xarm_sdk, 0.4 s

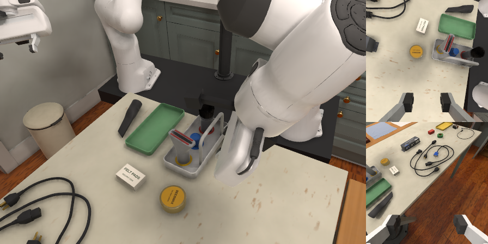R 477 -381 262, 59 51 -63, 62 -78 -6, 80. L 535 253 234, -6 -46 -88, -98 -12 13, 40. Camera 855 353 599, -63 -37 -69, -45 89 -6
right.set_servo_cartesian([476.9, -381.2, 261.5, -174.5, -50.8, 34.0])
right.set_gripper_position(850)
left.set_servo_cartesian([535.1, 253.0, 233.8, 171.6, -26.7, -79.0])
left.set_gripper_position(425)

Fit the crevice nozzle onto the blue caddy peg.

right.set_servo_cartesian([477.1, -381.2, 261.5, -174.5, -50.8, 34.0])
left.set_servo_cartesian([507.4, 159.8, 203.8, 171.9, -25.7, -100.8])
